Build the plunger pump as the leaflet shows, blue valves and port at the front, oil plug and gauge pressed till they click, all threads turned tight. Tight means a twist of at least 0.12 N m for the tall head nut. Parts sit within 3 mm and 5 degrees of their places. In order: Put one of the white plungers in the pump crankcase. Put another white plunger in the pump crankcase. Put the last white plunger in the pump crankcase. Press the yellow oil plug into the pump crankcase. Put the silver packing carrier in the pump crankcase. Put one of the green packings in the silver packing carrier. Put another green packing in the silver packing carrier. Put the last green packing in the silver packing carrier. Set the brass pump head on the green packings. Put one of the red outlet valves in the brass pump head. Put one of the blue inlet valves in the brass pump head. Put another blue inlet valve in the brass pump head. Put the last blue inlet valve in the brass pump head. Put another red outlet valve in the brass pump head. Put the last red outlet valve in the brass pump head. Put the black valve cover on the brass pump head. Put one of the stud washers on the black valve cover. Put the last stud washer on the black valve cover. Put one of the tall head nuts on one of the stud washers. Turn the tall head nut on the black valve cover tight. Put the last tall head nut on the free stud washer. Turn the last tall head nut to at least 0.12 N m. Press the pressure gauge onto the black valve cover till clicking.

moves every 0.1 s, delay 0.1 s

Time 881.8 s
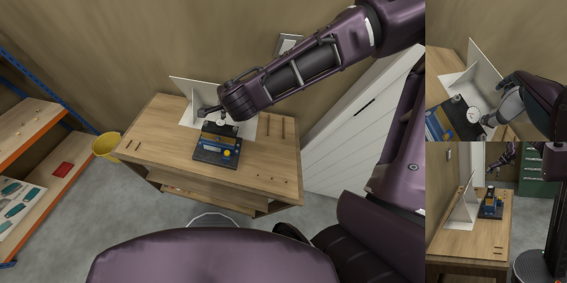C558 R508586338498597526491474596040t512503604i513575605m505536562r492534555l482533550e565509298 E500557

done
